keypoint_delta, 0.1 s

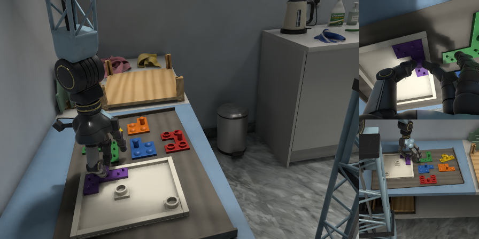R -241 451 602, 0 100 3, 6 -3 100, 10, tips 0 -18 175, 30 94 176, 0 16 177, -30 95 176. Camera 506, -3 46 89, 100 6 0

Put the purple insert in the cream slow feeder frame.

R499500500501501505500501496t500499500i500500500m500500500r500500500
